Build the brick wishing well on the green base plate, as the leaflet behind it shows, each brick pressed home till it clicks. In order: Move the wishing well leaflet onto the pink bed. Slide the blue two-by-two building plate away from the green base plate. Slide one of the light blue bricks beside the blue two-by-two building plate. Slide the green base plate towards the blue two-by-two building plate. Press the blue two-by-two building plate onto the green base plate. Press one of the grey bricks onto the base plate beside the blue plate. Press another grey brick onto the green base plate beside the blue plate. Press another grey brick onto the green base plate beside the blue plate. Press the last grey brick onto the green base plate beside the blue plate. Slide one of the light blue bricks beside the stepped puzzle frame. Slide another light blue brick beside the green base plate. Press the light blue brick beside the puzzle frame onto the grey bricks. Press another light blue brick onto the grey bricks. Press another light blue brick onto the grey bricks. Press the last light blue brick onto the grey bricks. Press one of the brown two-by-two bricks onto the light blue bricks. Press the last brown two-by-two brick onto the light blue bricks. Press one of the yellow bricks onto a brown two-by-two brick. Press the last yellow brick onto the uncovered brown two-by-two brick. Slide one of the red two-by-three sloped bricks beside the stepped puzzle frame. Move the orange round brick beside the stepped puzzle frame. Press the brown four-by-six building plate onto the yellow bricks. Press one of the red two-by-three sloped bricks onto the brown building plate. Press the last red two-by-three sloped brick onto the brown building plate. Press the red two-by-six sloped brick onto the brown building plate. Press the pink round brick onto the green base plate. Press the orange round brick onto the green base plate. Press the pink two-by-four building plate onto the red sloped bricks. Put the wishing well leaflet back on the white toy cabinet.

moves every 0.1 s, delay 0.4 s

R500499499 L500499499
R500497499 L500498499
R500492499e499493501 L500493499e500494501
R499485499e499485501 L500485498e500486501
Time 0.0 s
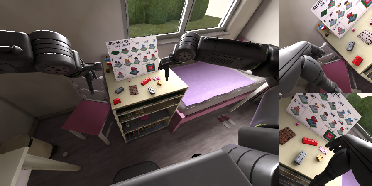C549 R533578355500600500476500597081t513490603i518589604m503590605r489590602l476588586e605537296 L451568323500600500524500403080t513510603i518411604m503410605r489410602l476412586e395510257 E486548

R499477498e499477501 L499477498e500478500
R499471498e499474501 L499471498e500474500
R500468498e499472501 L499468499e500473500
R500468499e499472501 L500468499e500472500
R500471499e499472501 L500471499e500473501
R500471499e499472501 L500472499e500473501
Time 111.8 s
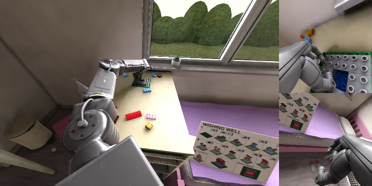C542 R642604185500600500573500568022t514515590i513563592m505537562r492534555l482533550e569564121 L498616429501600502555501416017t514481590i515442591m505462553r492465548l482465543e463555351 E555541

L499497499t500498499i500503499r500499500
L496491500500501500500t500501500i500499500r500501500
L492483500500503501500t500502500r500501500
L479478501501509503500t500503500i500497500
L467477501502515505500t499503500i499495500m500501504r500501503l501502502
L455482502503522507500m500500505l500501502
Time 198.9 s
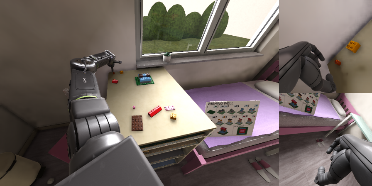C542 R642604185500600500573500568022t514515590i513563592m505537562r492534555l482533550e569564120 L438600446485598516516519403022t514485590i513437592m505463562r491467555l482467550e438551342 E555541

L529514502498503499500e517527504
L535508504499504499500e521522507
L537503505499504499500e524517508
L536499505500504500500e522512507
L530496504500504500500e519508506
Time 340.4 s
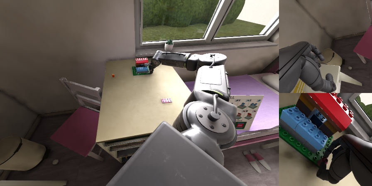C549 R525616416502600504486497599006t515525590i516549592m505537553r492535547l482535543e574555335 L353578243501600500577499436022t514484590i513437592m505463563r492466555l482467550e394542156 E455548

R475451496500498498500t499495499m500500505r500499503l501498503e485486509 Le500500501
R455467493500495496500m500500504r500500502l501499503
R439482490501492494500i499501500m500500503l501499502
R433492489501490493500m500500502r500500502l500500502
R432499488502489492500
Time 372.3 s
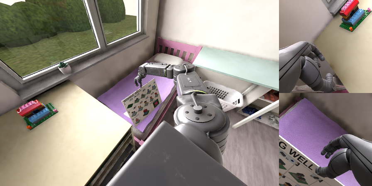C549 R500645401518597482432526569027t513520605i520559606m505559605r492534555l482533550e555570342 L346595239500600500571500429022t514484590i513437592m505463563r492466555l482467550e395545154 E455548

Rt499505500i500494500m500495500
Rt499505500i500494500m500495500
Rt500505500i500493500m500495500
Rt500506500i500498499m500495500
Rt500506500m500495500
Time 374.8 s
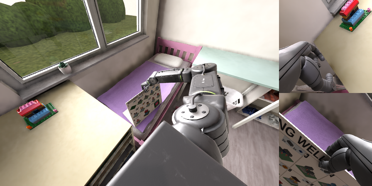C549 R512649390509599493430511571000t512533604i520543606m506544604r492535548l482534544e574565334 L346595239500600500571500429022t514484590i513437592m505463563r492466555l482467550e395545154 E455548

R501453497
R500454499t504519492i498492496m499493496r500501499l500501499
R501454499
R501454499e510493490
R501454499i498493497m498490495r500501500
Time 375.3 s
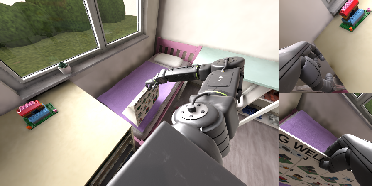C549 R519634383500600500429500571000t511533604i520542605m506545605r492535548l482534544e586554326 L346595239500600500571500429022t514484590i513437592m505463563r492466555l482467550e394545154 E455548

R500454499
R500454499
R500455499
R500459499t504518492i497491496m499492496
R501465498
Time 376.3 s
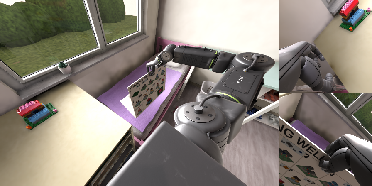C549 R519597382500600500429500571000t512533604i521543606m504545605r492536547l482535543e593547318 L346595239500600500571500429022t514484590i513437592m505463563r492466555l482467550e394545154 E455548

hold
R500495498e500498501 L501496499e500496501
R500489498e500492501 L501490499e500490501
R500481499e500484501 L501482499e500482501
R501474499t504518493i496489496e500478501 L500475498e500477501
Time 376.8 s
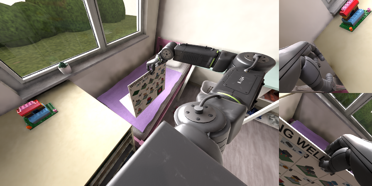C549 R519596382500600500429500571000t512533604i521543606m504545605r492536547l482535543e593547318 L346595239500600500571500429022t514484590i513437592m505463563r492466555l482467550e394545154 E455548

R501468499e500475500 L500469498e500474500
R501468499e500475500 L500470498e500473501
R500472499e500477501 L501473499e500475501
R500476499e499478501 L501477499e499477501
R500475499e500476501 L501477499e499476501
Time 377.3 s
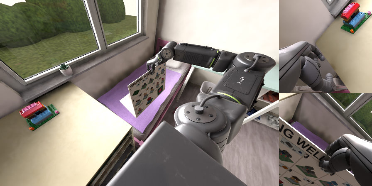C549 R519595382500600500429500571000t512533604i520543606m504545605r492536547l482535543e593548318 L346594239500600500571500429022t514484590i513437592m505463563r492466555l482467550e394546154 E455548

R500472499e500474500 L500474499e499473501
R501470498e500472500 L500471498e500472501
R501473498e500475500 L500474498e500474501
R501477498e500478500 L501478498e500477501
R500479499e499481501 L501480499e499479501
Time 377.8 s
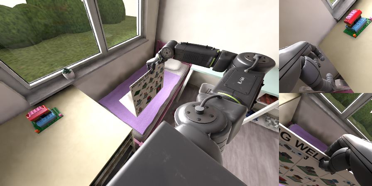C549 R519594382500600500429500571000t512532605i520542606m504544605r492536547l482535543e593548318 L346593239500600500571500429022t514484590i513437592m505463563r492466555l482467550e394546154 E455548

R500478499t504520492i498491496m501494497e499479501 L501479499e499478501
R500475499e499477501 L500477499e499476501
R501474499e500475501 L500475499e499475501
R501476498e500474501 L500477498e499474501
R501482498i496490496m498492496e499478501 L501483498e499478501
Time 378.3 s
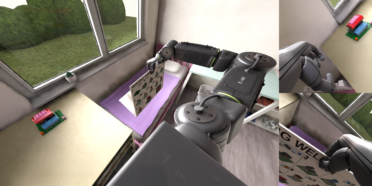C549 R519594382500600500429500571000t512532605i520542606m504544605r492536547l482535543e593547318 L346593239500600500571500429022t514484590i513437592m505463563r492466555l482467550e395544154 E455548

R500489498e499486501
hold
hold
hold
hold
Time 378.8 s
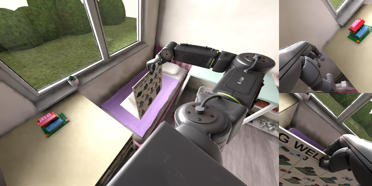C549 R519596382500600500429500571000t512534604i521542606m505546605r492536547l482535543e593548318 L346595239500600500571500429022t514484590i513437592m505463563r492466555l482467550e394546154 E455548

hold
B500502505
B500506519
B499512537
B498517551
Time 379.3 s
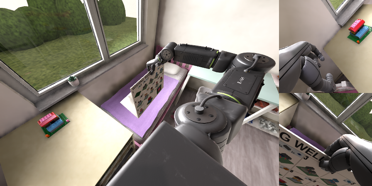C549 R519596382500600500429500571000t512533604i521543606m504545605r492536547l482535543e593547318 L346595239500600500571500429022t514484590i513437592m505463563r492466555l482467550e394545154 E455548

B498519555
B499517549
B500512535
B500506517
B500505514
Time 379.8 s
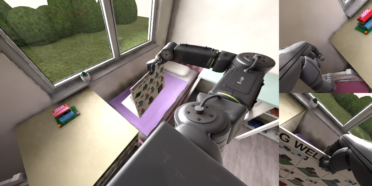C549 R519596382500600500429500571000t512533604i521543606m504545605r492536547l482535543e595547316 L346595238500600500571500429022t514484590i513437592m505463563r492466555l482467550e393545156 E455548

B501509527
B502514544
Rt506519492i496489495m500491495 B503518554
B502519553
B502515543
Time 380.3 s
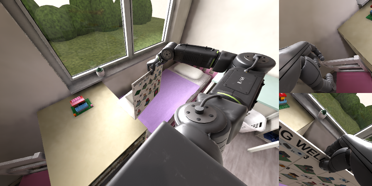C549 R519596382500600500429500571000t511533604i521542606m504545605r492536547l482535543e594547317 L346595239500600500571500429022t514484590i513437592m505463563r492466555l482467550e393545155 E455548

B501509525
R508500502
hold
hold
hold
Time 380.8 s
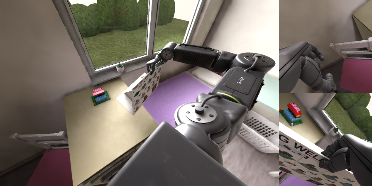C549 R520595382501600500429500570000t511533605i521542605m504545605r492536547l482535543e595547319 L347596239501600500571499429022t514484590i513437592m505463563r492466555l482467550e397546155 E455548

hold
Rt509520492
hold
hold
hold
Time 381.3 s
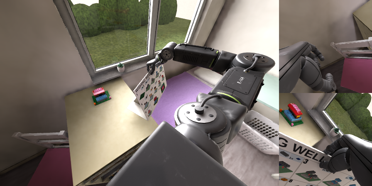C549 R519596382500600500429500571000t510533604i522542605m504545605r492536547l482535543e592547318 L346595239500600500571500429022t514484590i513437592m505463563r492466555l482467550e394545153 E455548

hold
hold
Ri495488495
R498498497
R491499493500501500500
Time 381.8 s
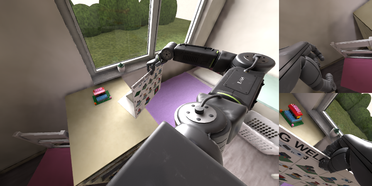C549 R519596382500600500429500571000t512533605i522542605m504545605r492536547l482535543e593547318 L346595239500600500571500429022t514484590i513437592m505463563r492466555l482467550e394545154 E455548

R480499488500502500500
R466500481500504500500
R455500475500505500500
R447500471500506501500
R444500470500506501500
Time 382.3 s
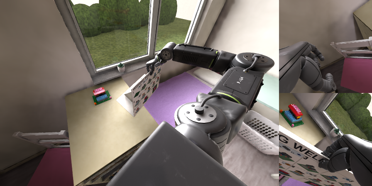C549 R517596381500600500430500571000t512532605i522540605m504545605r492536547l482535543e593547318 L346595239500600500571500429022t514484590i513437592m505463563r492466555l482467550e394545154 E455548

R443500469500506501500
R444500470501506501500
R444500469501506501500
R445500469500506501500e447520528
R445500469500506501500e442514526
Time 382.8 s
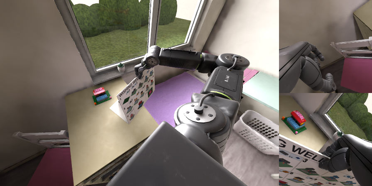C549 R499597372500600500435501576000t511532605i522540605m504545605r492536547l482535543e585552327 L346595239500600500571500429022t514484590i513437592m505463563r492466555l482467550e394545154 E455548

R444501469500506500500t508521491e439499525
R443501469500506500500e435483522
R444500470501506500500e432469518
R445499470501506500500e432463510
R446500470501506501500e431462504
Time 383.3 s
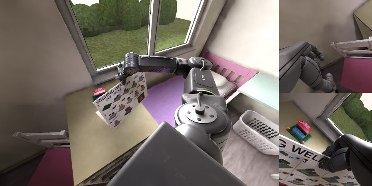C549 R473599358500600500443500582000t511532605i522540605m504545605r492536547l482535543e565561339 L346595239500600500571500429022t514484590i513437592m505463563r492466555l482467550e395546154 E455548

R446500470500506501500e429466497
R448503472500506501500e429467490
R456515479e439475487
R465528491500503500500e449485486
R473533512497502499500e463497489
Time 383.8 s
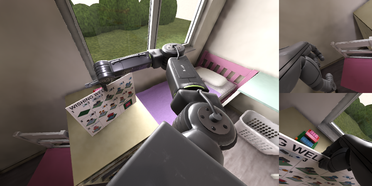C549 R448599346500600500450500587000t512532605i522540605m504545605r492536547l482535543e536550346 L346595239500600500571500429022t514484590i513437592m505463563r492466555l482467550e395546154 E455548

R477531532493501497500e474508493
R480523541490500496500e482515496
R484516539490500496500e483515496
R491509526493500498500e489513498
Re494507499
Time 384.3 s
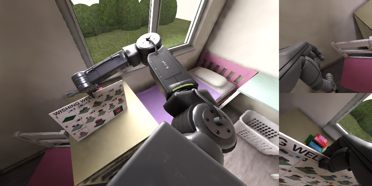C549 R430609342502600498456502590000t512532605i522540605m504545605r492536547l482535543e512540342 L347595239500600500571500429022t514484590i513437592m505463563r492466555l482467550e396546154 E455548

R501501504
Rt509522490m500491495
hold
R502502502499500500500t507517493i495492496m500493496
R499505508497500499500t502506499i498498499m500498499
